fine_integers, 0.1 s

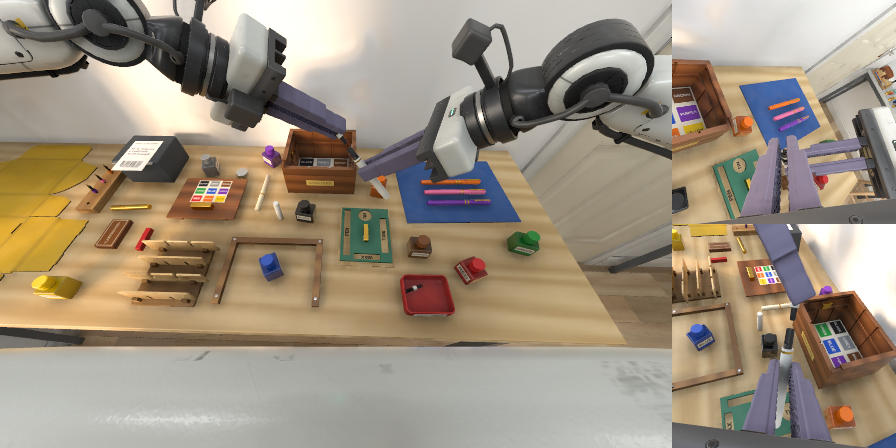R 441 -58 181, 30 64 -71, 91 -42 0, 12. L 472 2 241, 28 -77 -58, -30 -64 71, 8. Base. Head 0 56. Camera 141 0 454, 56 0 -83, 0 -100 0
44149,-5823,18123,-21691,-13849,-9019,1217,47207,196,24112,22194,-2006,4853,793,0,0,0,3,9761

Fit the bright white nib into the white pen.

44137,-5844,18115,-21691,-13849,-9019,19,47158,147,23997,22195,-2011,4857,0,-5,0,-1,-16,9757
